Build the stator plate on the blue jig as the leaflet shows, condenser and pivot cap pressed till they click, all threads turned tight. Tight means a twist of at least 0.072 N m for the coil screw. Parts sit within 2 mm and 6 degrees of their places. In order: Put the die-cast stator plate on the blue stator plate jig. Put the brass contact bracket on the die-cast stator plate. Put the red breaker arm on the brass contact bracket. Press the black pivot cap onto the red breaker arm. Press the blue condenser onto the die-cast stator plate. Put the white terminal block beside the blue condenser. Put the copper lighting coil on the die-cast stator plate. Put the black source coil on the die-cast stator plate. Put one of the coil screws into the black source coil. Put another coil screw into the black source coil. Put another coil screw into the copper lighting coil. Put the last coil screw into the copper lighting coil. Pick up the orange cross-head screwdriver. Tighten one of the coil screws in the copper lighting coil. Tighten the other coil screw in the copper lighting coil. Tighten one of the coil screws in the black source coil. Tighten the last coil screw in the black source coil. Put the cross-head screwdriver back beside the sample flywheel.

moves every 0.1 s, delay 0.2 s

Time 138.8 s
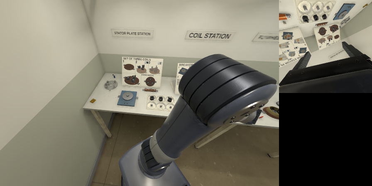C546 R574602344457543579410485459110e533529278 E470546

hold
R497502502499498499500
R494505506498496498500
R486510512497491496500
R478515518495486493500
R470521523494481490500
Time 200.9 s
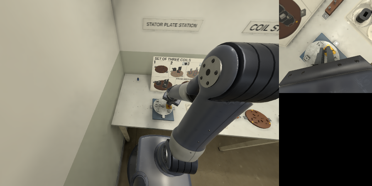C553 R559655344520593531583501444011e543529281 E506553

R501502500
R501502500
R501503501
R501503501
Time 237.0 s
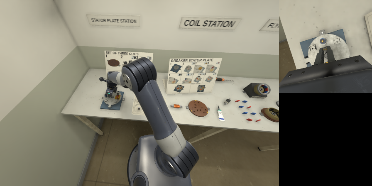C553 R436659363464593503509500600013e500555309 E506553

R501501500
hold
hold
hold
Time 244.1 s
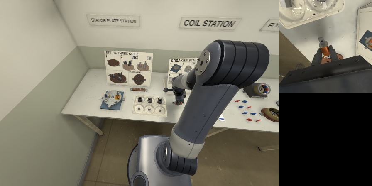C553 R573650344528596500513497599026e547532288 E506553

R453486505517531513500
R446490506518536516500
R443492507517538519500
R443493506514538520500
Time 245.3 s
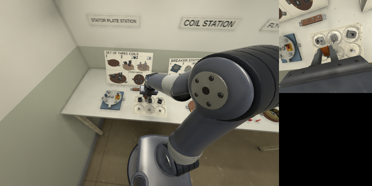C553 R506640350491595528598513487026e533528276 E506553

R437503503490539516500
R437504503487540516500
R437506502484540515500
R439508501482539513500
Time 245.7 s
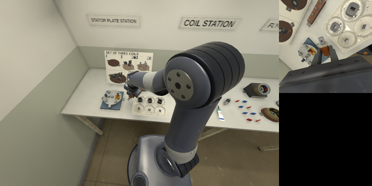C553 R478641351483596523569529433026e522532285 E506553

R441508501481538512500
R448510501482534510500
R459513501485527507500
R472517500489519504500
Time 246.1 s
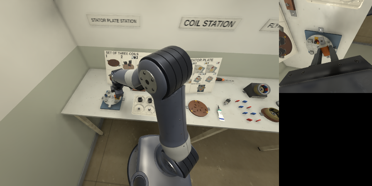C553 R452644352475596509516514402026e510540294 E506553

R485519500494511502500
R495518500
R500516499
R501511499
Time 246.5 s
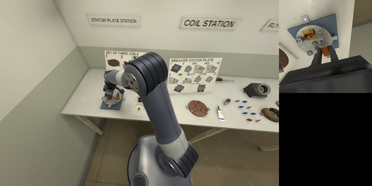C553 R442652352471596503492500400026e503546300 E506553

R501506500
R501502500
hold
hold
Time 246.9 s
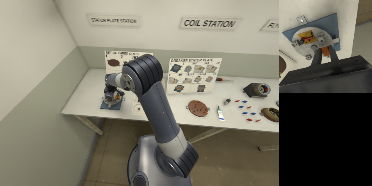C553 R441656352471596503492500400026e502548301 E506553

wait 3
R501500499
R500500499
R500500499
R500500500
R501501500
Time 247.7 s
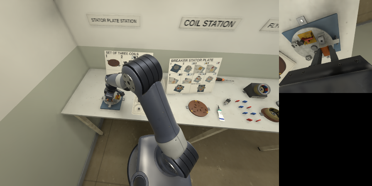C553 R441657352471596503492500400026e502548301 E506553

R501502499
R501502499
R501502499
R501502499
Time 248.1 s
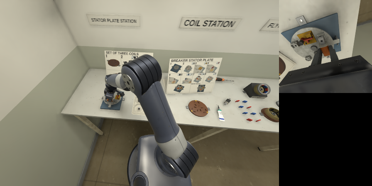C553 R441658352471596503492500400026e502548302 E506553

R501502499
R501502500
R501501500
hold
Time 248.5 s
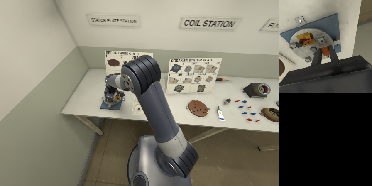C553 R441659352471596503492500400026e501549302 E506553

R501500499500501500500
hold
hold
R501501500499500500510
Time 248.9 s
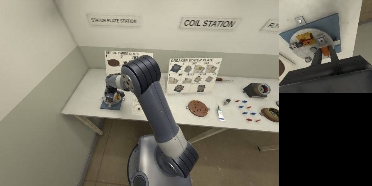C553 R441659352470595503491500400026e501549302 E506553

R501501500499500500507
hold
hold
hold
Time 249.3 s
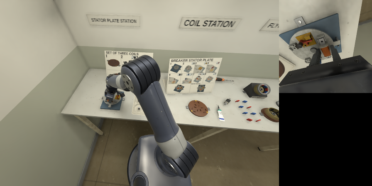C553 R441660352470596502491499400033e501549302 E506553

hold
R501496499
R501492499
R503484499501500500500
R507478500501499499500
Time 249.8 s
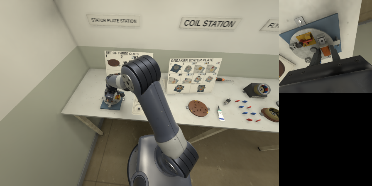C553 R441658352470595502491499400033e502549302 E506553

R519476500502498498500
R531477501504498497511
R546482501506497496500
R557487502507496495500
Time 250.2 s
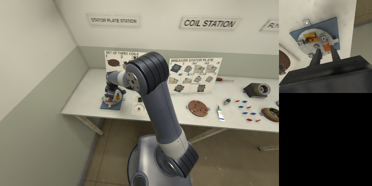C553 R449649352473596505493503400038e508542297 E506553

R563490502508495494500
R563491502508495494500
R564491502508495493500
R563491502508495493500
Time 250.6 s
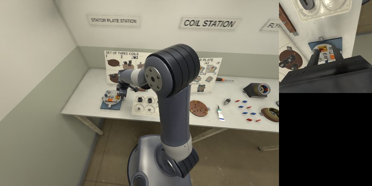C553 R474644354480597515501515401044e521534289 E506553

R564491503508495493500
R564492503507496493500
R565493502506496493500
R564494502505495493500
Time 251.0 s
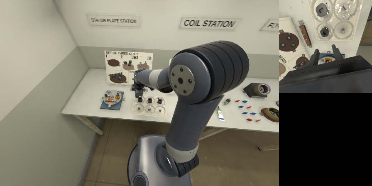C553 R502641355488596525510526404044e532529281 E506553

R565496502503495492500
R564497502502496492500
R564499501501496493500
R565500501500496493500
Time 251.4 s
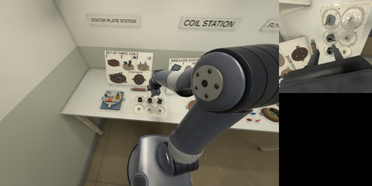C553 R529639356495596529519529406044e539528275 E506553

R564500501499496493500
R564500501499495492500
R565500501499495492500
R566500502499496493500
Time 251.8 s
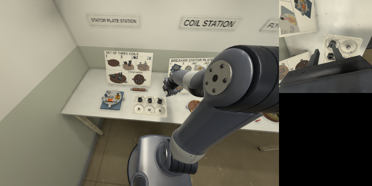C553 R557639356503596528528526408044e544528276 E506553

R566500502499496493500
R566500501499496493500
R564500501499496493500
R565500502499495492500
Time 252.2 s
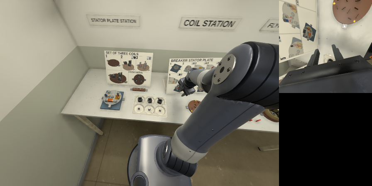C553 R584639356510596527537522410044e552530281 E506553

R566501502499495493500
R565502501499496494500
R566504501498496494500
R566506502498496494500
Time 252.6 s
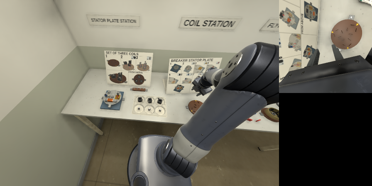C553 R612639357517595527545517412044e562533286 E506553

R564507502499496495500
R565508501499495495500
R564508501498495495500
R564509501498496495500
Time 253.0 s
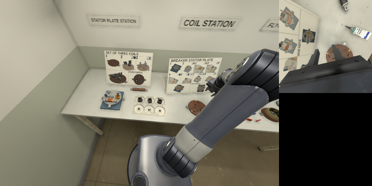C553 R640642357522594526552511415044e577541292 E506553

R563509501499496496500
R563508501499496496500
R562509501498496495500
R557510501498496495500
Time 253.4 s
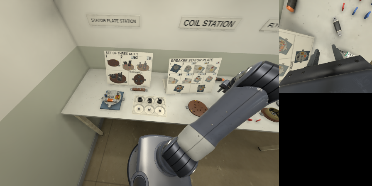C553 R667646358526593524558505418044e592553297 E506553

R545513501499496496500
R531516501
R517517500
R507516500500500499500
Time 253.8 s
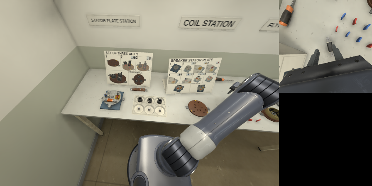C553 R687651358529593524562501421044e604568300 E506553

R501512500
R499508500
hold
hold
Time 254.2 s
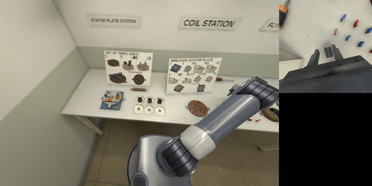C553 R689657358529593523562500421044e606572301 E506553

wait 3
R498499499
R497499499
hold
R499499500
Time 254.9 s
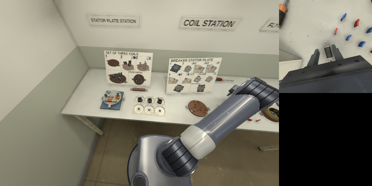C553 R689658358529593524562500421044e606571301 E506553

hold
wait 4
R498500497
R496502495
R494505493
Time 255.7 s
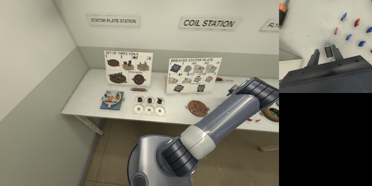C553 R688658358529593524562500421044e606571300 E506553

R494508492
R495512493
R496514495
R497514497
